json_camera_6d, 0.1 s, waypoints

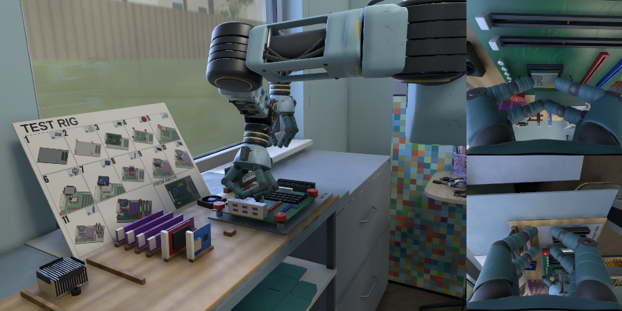R 129 -39 1096, -2 99 11, 81 8 -58, 17, tips 19 -17 131, 19 16 132, -19 17 131, -19 -17 131. L 28 109 874, -17 97 -16, 84 6 -54, 23, tips 19 19 109, 19 -20 110, -19 -7 108, -19 7 108. Base. Camera 342, -5 -97 -22
{"right": {"position": [0.129, -0.039, 1.096], "rotation": [0.586, -0.074, 0.807, 0.810, 0.083, -0.580], "gripper": 0.017, "thumb": [0.019, -0.017, 0.131], "index": [0.019, 0.016, 0.132], "middle": [-0.019, 0.017, 0.131], "ring": [-0.019, -0.017, 0.131]}, "left": {"position": [0.028, 0.109, 0.874], "rotation": [0.514, 0.226, 0.827, 0.840, 0.060, -0.539], "gripper": 0.023, "thumb": [0.019, 0.019, 0.109], "index": [0.019, -0.020, 0.110], "middle": [-0.019, -0.007, 0.108], "ring": [-0.019, 0.007, 0.108]}, "base": [0.000, 0.000, 0.000]}

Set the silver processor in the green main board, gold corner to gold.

{"right": {"position": [0.129, -0.039, 1.096], "rotation": [0.585, -0.074, 0.807, 0.810, 0.084, -0.580], "gripper": 0.017, "thumb": [0.018, -0.016, 0.131], "index": [0.019, 0.016, 0.131], "middle": [-0.019, 0.019, 0.131], "ring": [-0.019, -0.017, 0.131]}, "left": {"position": [0.029, 0.111, 0.875], "rotation": [0.514, 0.226, 0.827, 0.840, 0.060, -0.539], "gripper": 0.008, "thumb": [0.019, 0.016, 0.108], "index": [0.019, -0.016, 0.107], "middle": [-0.019, -0.005, 0.108], "ring": [-0.019, 0.005, 0.107]}, "base": [0.000, 0.000, 0.000]}
